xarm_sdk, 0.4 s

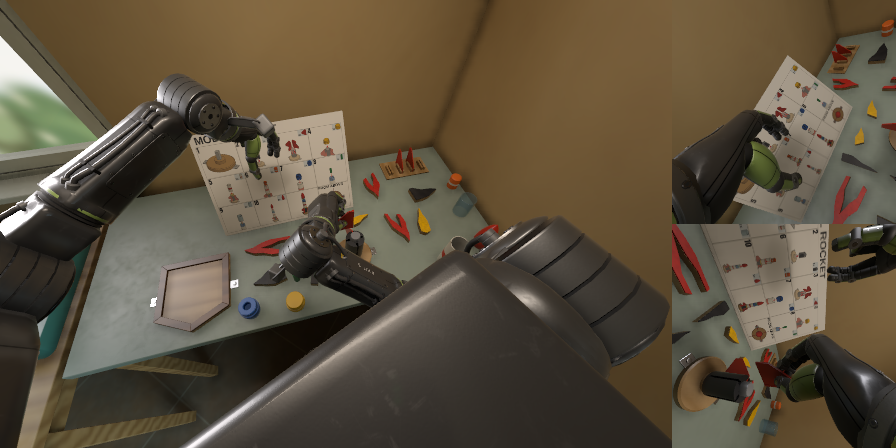R 351 -238 187, -5 -68 -74, 99 -15 8, 0, tips 15 41 123, 24 52 125, 6 52 125, -10 43 56, -22 42 51. L 537 -150 273, -1 0 -100, -62 78 0, 62, tips 15 -8 125, 24 -85 126, 7 -85 126, -10 -40 66, -22 -39 60. Base. Camera 82 -41 674, 46 -31 -83, -56 -83 0
right.set_servo_cartesian([350.9, -237.6, 186.6, 174.2, 42.3, 77.5])
right.set_gripper_position(0)
right.move_thumb(15.4, 40.5, 123.3)
right.move_index(23.6, 52.1, 125.1)
right.move_middle(5.7, 51.6, 125.1)
right.move_ring(-10.4, 43.0, 55.9)
right.move_little(-22.2, 42.3, 50.7)
left.set_servo_cartesian([536.5, -149.7, 273.2, 179.7, -0.2, -141.5])
left.set_gripper_position(549)
left.move_thumb(15.1, -8.2, 124.7)
left.move_index(24.1, -85.1, 125.7)
left.move_middle(6.7, -85.2, 125.7)
left.move_ring(-9.7, -40.2, 65.8)
left.move_little(-21.6, -38.7, 59.6)
base.move(0.0, 0.0, 0.0)

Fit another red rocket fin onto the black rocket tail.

right.set_servo_cartesian([346.9, -230.9, 180.5, 174.2, 42.3, 75.5])
right.move_thumb(17.9, 74.5, 104.1)
right.move_index(20.0, 38.5, 118.8)
right.move_middle(4.3, 35.1, 114.8)
right.move_ring(-10.5, 43.3, 55.9)
right.move_little(-21.7, 41.8, 51.1)
left.set_servo_cartesian([536.1, -150.0, 273.4, 179.8, -0.3, -141.5])
left.set_gripper_position(551)
left.move_thumb(15.1, -8.3, 124.7)
left.move_middle(6.6, -86.1, 125.7)
left.move_ring(-9.7, -40.2, 65.6)
left.move_little(-21.0, -38.7, 59.1)
base.move(0.0, 0.1, 0.0)
